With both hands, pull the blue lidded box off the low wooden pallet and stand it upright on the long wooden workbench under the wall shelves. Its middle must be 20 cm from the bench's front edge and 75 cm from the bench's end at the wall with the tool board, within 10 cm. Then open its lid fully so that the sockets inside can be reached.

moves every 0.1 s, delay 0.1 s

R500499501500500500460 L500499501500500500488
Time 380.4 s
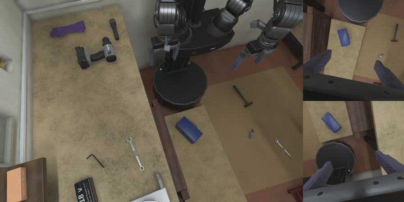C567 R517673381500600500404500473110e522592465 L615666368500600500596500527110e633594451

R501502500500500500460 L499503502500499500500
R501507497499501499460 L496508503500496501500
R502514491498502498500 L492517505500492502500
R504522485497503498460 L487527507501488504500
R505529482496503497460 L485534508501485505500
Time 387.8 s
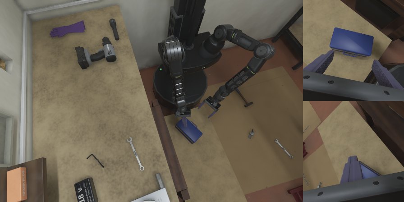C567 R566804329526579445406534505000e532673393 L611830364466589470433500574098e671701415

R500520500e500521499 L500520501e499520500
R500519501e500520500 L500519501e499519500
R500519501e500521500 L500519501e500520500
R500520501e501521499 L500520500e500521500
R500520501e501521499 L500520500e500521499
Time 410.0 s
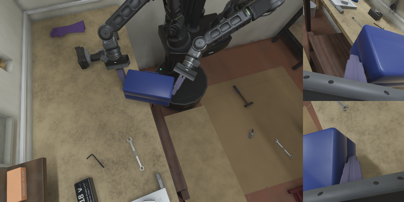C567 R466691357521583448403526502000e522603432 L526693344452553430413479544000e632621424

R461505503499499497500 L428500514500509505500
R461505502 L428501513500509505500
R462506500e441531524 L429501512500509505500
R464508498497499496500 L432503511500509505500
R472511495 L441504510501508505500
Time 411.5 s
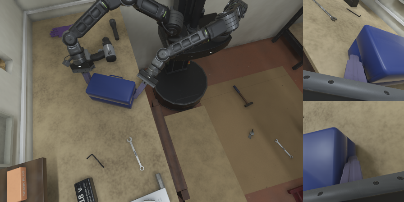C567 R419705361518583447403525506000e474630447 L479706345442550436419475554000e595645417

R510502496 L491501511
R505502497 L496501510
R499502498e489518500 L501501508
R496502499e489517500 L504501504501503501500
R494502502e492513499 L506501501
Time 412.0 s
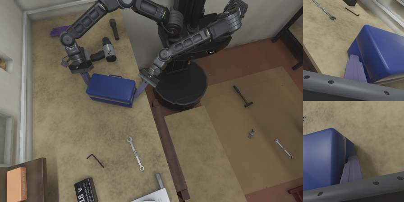C567 R418706361522582447404528503000e470636447 L480706347439550438422474556000e598644415

R496500503 L506499500
R499499502 L504498501
hold
hold
hold
hold
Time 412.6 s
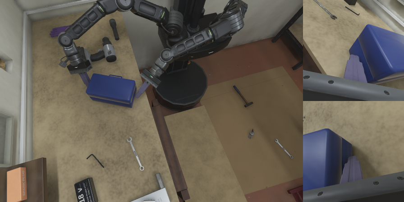C567 R416706361523582447404528503000e469637447 L482706347438550439422473557000e600644415

hold
R502498502 L502499502
hold
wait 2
R501495507499501501540 L503498502
R500491515498501502540 L506496504
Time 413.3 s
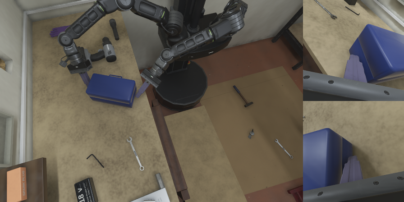C567 R417706361522581446404528503000e470636448 L482706347438550439422473557000e600643415

R499483528497502503540 L511492508
R499476536495503503540 L515491511
R501469540493503505540 L519487514
R503467537492504506540e532468520 L522485515
R507472526492504506540e533470507 L522485515
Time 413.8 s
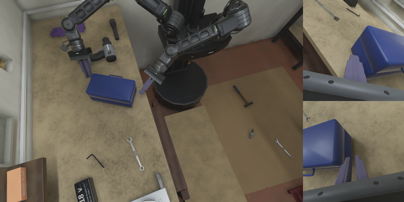C567 R416694378513578438402521506021e483620460 L490701352438549439422473557000e609635416

R510478514493504505540e531475499 L520486513
R511480509494504505540e529478495 L518486512
R512483508494503505540 L518487512
R516490505494503504540e524486501 L517488510
R519495501495503503534e518492517 L514489509
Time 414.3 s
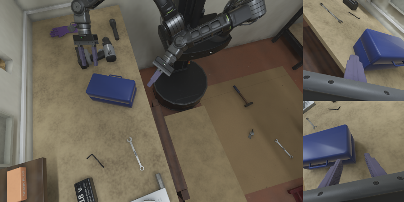C567 R422683384500570429401512511066e500608458 L500694359438549439422473557000e619627419

R520495499495503503500e515497531 L512489509
R521494498495502503500e514500533 L512489509
R526496497494502504500 L515488509
R538501495494503505500 L518485511
R546506495494504505500 L518484512
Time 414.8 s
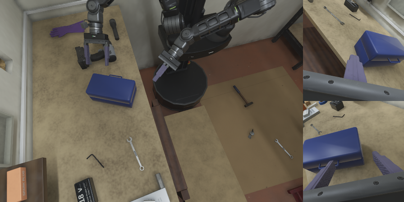C567 R435682383491562422401506516095e511608477 L508688363438549439422473557000e627620424

R547510497494504505500 L517485510
R540511498495502504500 L512488508
R528509500497501502500 L507492506
R516505500 L504496503
R507502500
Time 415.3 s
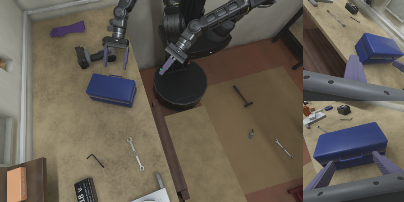C567 R455687381482554418402500521095e519613492 L514681368438549439422473557000e632615430

R502500500500500500500 L502499500
hold
hold
R500502497 L501499500500500500540
R499505492 L501499500500500500540
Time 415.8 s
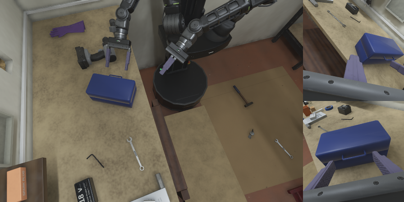C567 R455688380482554418402500521095e518614492 L515681368438550439422473557000e632615430

R498508487 L500500500500500500540
R498509484 L501500501500500500540
R499508485 L501499501500500500540
R499507488 L501499500500500500540
R499504493 L501499500500500500540
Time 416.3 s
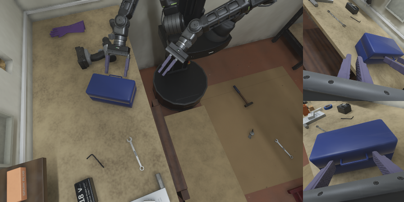C567 R454693372483554418402500521095e508615489 L515681367438550439422473557024e632615430

R500502496 L501499501500500501540
L501499501500500501540
R501500500 L501500500500500500538
hold
hold
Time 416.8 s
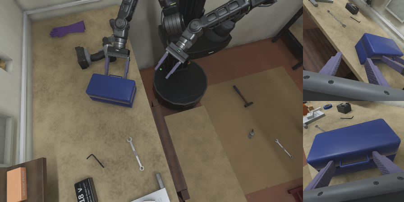C567 R453694371482554418402500521095e506616489 L515681367438550439422473557069e632615430

L501499501
hold
R501499501500500500495
hold
hold
R501499500500500500495
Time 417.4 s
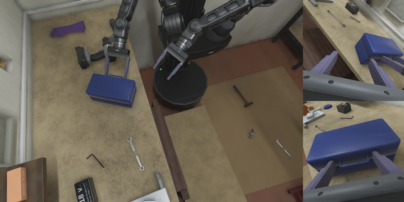C567 R453694371482554418402500521091e507616489 L515681368438550439422473557080e632615430

hold
R501499500500500500495
hold
R501499501500500500495
hold
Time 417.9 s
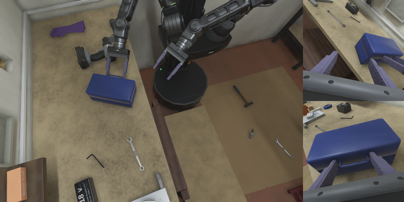C567 R453694371482555418402500521077e507616489 L515681368438550439422473557080e632615430

R501499501499500500495
hold
R501499500500500500500
R501497500
R501492499501500500495
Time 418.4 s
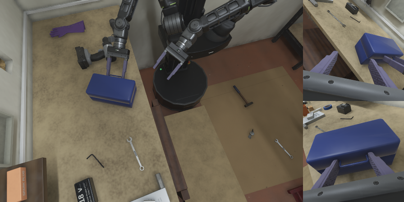C567 R453694371482554418402500521074e507616489 L515681368438550439422473557080e632615430

R500485497503500500500
R499476493505500500500
R498470488506500500500
R497468483507500499500
R496469478507500499500
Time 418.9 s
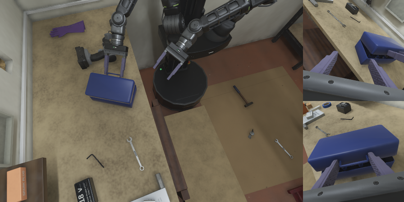C567 R452682367484562423402500521074e518605474 L515681367438549439422473557080e632615430

R496472474507500499500
R495476471507500499500
R495479467507500499500
R494484465507500499500
R494489463507500499500
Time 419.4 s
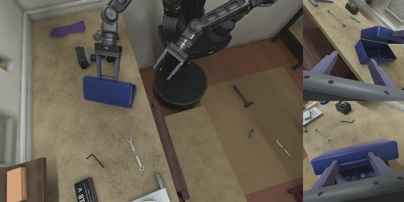C567 R450670354486572432402501521074e517602459 L515681368438549439422473557080e632615430

R494494465507500500500
R495498468507500500500
R496501473505500499500
R497502480504499499500
R499502487
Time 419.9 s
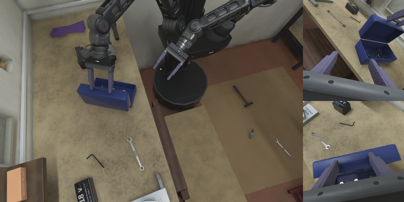C567 R445667335487581442402500522075e507606439 L515681367438550439422473557080e632615430

R500501493501500500500
R501501498501500500500
hold
hold
R502500501500500500518
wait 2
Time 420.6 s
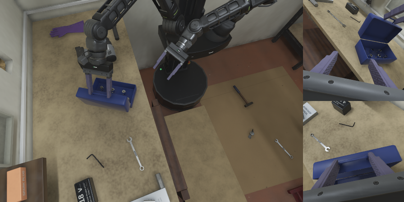C567 R445667332488582444402500522074e506607436 L515681367438550439422473557080e632615430

hold
hold
R501498502
hold
hold
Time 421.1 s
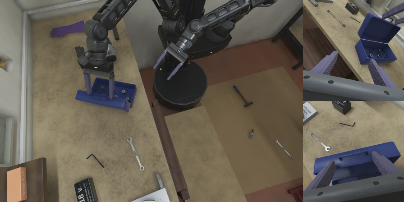C567 R445667332488582444402500522092e506607436 L515681367438550439422473557080e633615430

hold
R501495504
R502490509
R504483519
R506478528
R507477536
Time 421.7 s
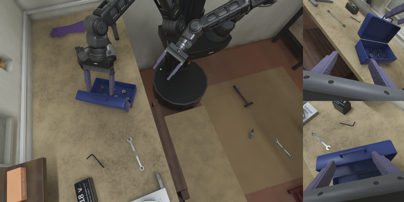C567 R446662337488582444402500522092e509604443 L515681367438550439422473557080e632615430

R509480541
R509485541
R508489538e518495523
R506493529
R505495518
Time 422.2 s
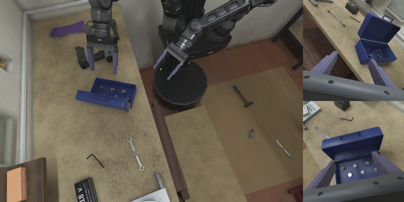C567 R450654358487582444402500522092e519601457 L515681367438550439422473557080e632615430

R503498508
R501499503
hold
hold
hold
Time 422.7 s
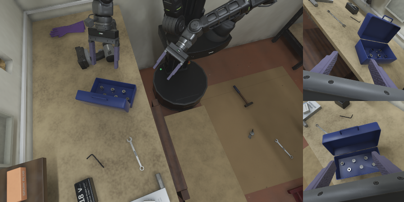C567 R451653361488582444402500521092e520601458 L515681367438550439422473557080e632615430

hold
hold
hold
hold
hold
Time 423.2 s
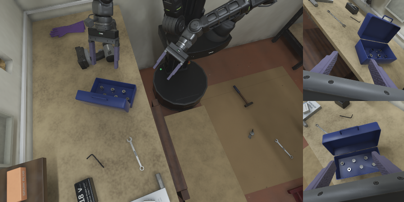C567 R451653361488582444402500521092e520601458 L515681367438550439422473557080e632615430

hold
hold
hold
hold
hold
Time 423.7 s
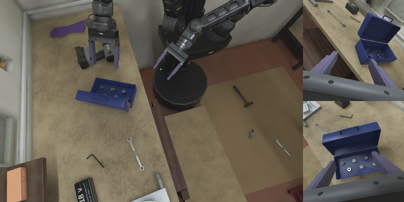C567 R451653361488582444402500522092e520601458 L515681367438550439422473557080e632615430

done
